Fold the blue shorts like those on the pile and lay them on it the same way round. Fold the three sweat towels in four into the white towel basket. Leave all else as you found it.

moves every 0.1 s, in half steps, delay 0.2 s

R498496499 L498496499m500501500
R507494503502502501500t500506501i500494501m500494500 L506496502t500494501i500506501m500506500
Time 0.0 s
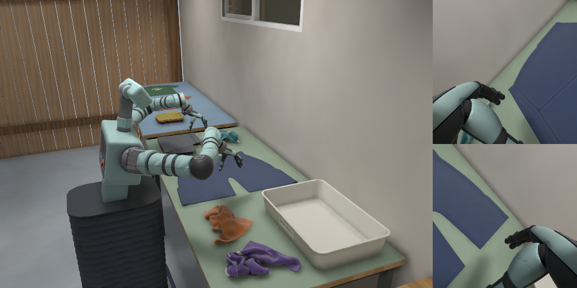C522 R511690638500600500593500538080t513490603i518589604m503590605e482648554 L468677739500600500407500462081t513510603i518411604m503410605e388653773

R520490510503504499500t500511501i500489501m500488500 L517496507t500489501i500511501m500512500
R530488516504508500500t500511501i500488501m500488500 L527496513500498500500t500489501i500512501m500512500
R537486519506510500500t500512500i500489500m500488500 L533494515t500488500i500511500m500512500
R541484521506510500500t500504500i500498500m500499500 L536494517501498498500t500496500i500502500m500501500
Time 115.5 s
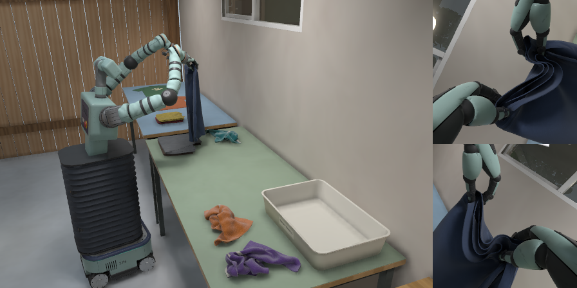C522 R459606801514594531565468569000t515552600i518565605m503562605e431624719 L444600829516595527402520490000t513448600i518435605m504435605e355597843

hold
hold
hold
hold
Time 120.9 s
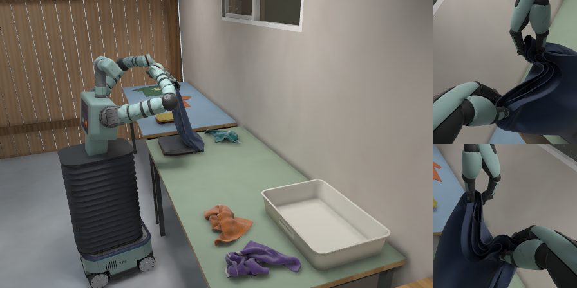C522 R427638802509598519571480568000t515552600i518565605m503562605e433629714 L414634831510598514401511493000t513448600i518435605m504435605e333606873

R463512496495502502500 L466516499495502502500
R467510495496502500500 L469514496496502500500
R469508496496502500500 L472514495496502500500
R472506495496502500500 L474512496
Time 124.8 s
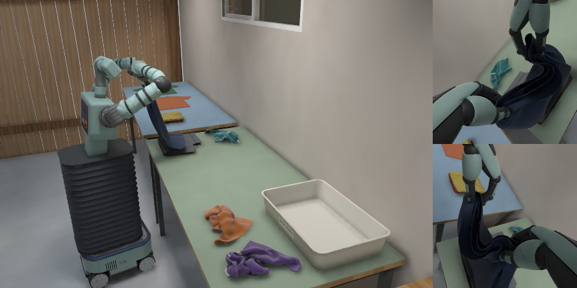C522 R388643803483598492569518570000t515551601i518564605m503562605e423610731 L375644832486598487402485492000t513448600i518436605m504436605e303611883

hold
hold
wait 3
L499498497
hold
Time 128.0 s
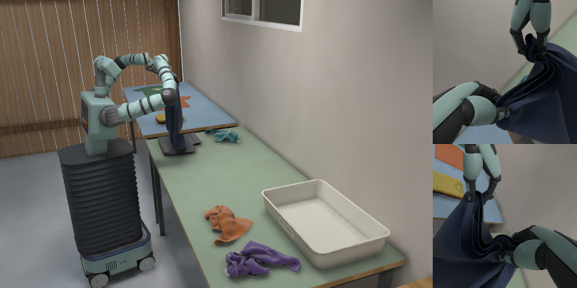C522 R428631800502600498556500583000t515551600i518564605m503562605e431625720 L410633827505600495404503472000t513448600i518436605m504436605e330602872

hold
hold
hold
hold
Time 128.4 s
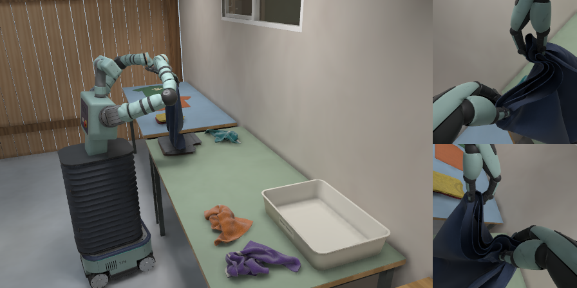C522 R428631800502600498556500583000t515551600i518564605m503562605e431625720 L410633827505600495404503472000t513448600i518436605m504436605e330602872

hold
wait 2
R499494497
R500486500502500501500 L498484499
R500476500504500502500 L500472500503500499500
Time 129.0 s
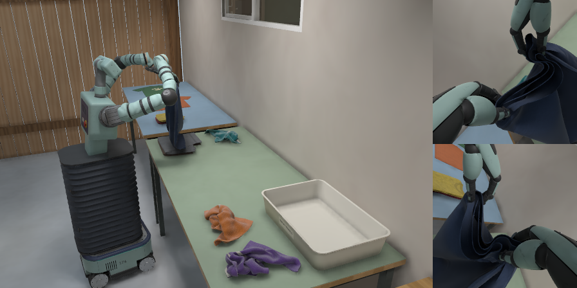C522 R428631800502600498556500583000t515551600i518564605m503562605e431625720 L410633827505600495404503472000t513448600i518436605m504436605e330602872

R503470497504500500500 L503468499504500500500
R506468496504500500500 L506464496504500502500
R509468495506500500500 L510462496504500502500
R513468494506500500500 L512462496506500500500
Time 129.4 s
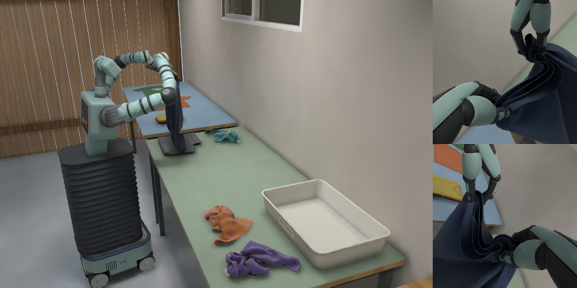C522 R429627800501600500556499583000t515551600i518564605m503562605e431623720 L410629827505600496404504473000t513448600i518436605m504436605e330600871

R515468495506500500500 L514462497509500499500
R517466496507502499500e500504506 L515460495509500499500
R519468495509502499500 L517460496507500499500
R521470496509500499500 L521462496507500499500
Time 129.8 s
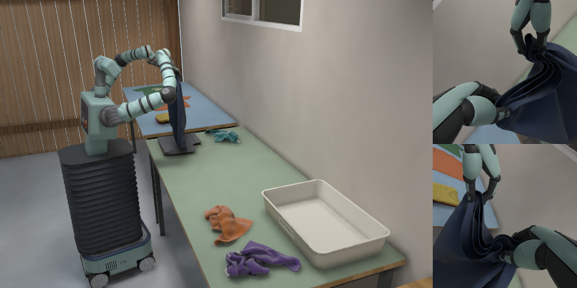C522 R432621800500600505556496583000t515551600i518564605m503562605e430622720 L414621827504600501404504473000t513448600i518436605m504436605e333597866

R528472496510500497500 L528464496510500497500
R535474495512500496500 L533464494512498496500
R543474494512498496500 L542464493515498495500
R550476494513498494500 L548468494515498495500
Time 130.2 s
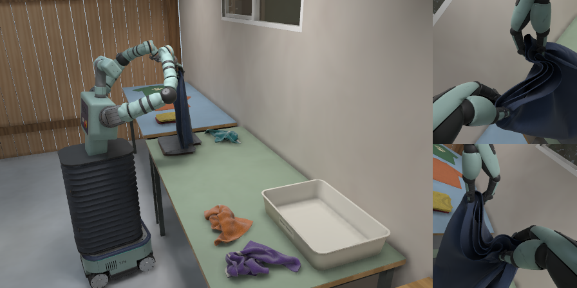C522 R437615800501599512556490582000t515552600i518564605m503562605e431622720 L419613826504600507404505473000t513448600i518436605m504436605e338594860

R549482496513498494500 L546472493513498494500
R544486498513498494500 L541476495513498494500
R530492499510500497500 L529488499510498497500
R519504501504500500500 L519500501505498498500
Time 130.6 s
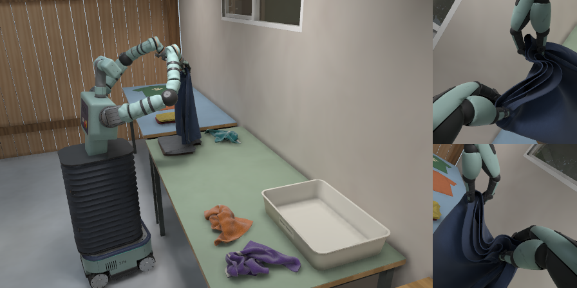C522 R449610799503598521555481581000t515552600i518564605m503562605e432626721 L430606825506598517404510473000t513448600i518436605m504436605e346593849

R510518502503500499500 L512516503
R506530502 L507528505503500499500
R503536503 L503534503
R499536502 L497538501
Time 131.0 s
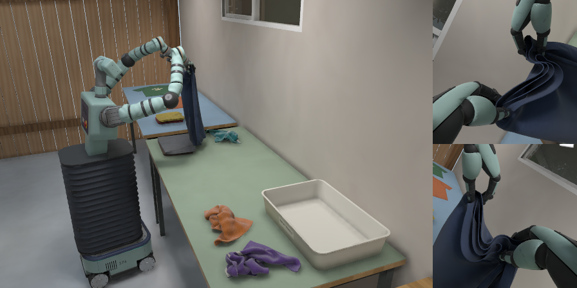C522 R455612800503596526554476581000t515552600i518565605m503562605e433630720 L436607825506597521405512472000t513448600i518436605m504436605e350594845

R484534502e506532496 L483536504
R466532504497502501500e503526497 L469534507496502500500
R452528506493506501500 L457536511493504501500
R443528507491506501500 L447536513493506501500
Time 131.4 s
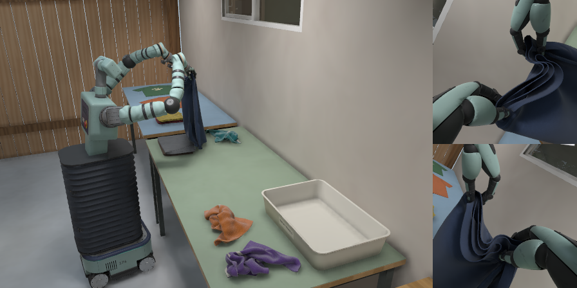C522 R455621800503596526554476581000t515552600i518565605m503562605e434636718 L436616826507597522405513473000t513448600i518436605m504436605e350597850

R441528508491504501500 L445536512491506501500
R444526505491504501500 L447532509491504501500
R448524500493506501500 L453530505493504501500
R453522498493506501500 L458526502495504502500
